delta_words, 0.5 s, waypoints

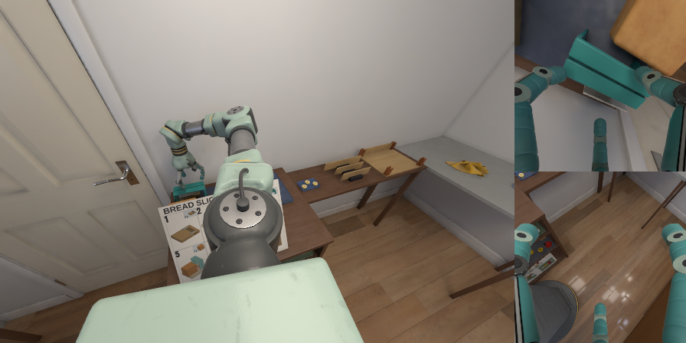R 415 299 -75, 38 67 64, 67 28 -69, 142, tips 0 -82 147, 71 41 147, -71 41 147. L -310 537 577, 0 100 0, -20 0 -98, 87, tips 0 51 147, 44 -25 147, -44 -26 147. Base. Head 80 40. Camera 709, 0 65 76, 100 0 0

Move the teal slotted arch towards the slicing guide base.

R right 2 down 1 tipaway 0 L right 23 down 34 near 2 tipaway 0 open 1t500500500i500500500m500500500 B500500500
